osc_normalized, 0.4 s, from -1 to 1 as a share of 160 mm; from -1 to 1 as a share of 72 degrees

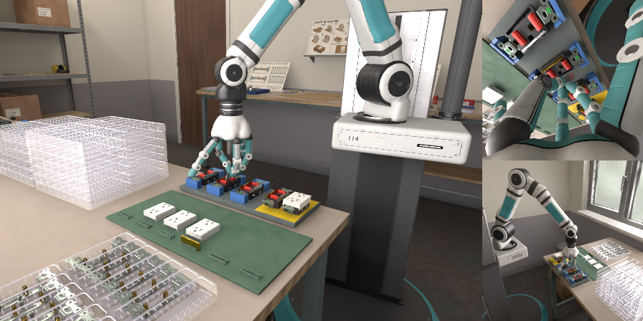R 359 -325 818, 0 1 -100, 15 99 1, 5, tips 0 -4 145, 112 -37 129, 8 11 147, -8 11 147, -112 -37 129. Base. Camera 1071 61 1103, -85 -43 -30, -45 89 0

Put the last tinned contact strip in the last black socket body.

[-0.014, -0.008, -0.069, 0.049, -0.112, -0.009, 1.00, 0.000, 0.000, 0.000, 0.000, 0.000, 0.000, 0.000, 0.000, 0.000, 0.000, 0.000, 0.000, 0.000, 0.000, 0.000, 0.000, 0.000, 0.000]
